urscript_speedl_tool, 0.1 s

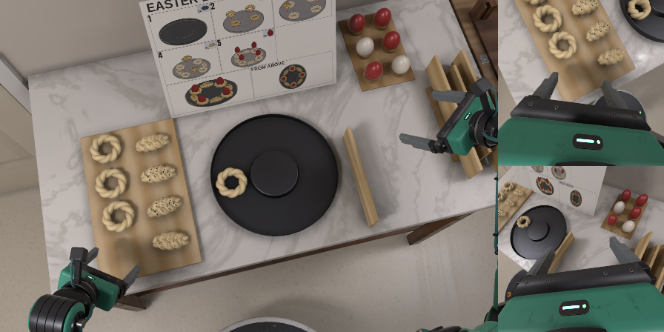R 338 940 415, -58 68 46, 62 0 78, 110. L -294 1069 144, 21 80 56, 93 1 -37, 88. Base. Camera 1149, -1 95 32, 100 1 0

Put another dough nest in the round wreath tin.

speedl(in_tool([0.000, 0.000, 0.000, 0.00, 0.00, 0.00]), a=5) # right
rq_move(0) # right
speedl(in_tool([0.073, -0.068, 0.097, 0.06, 0.01, -0.15]), a=5) # left
rq_move(52) # left
set_base([0.000, 0.000, 0.00])
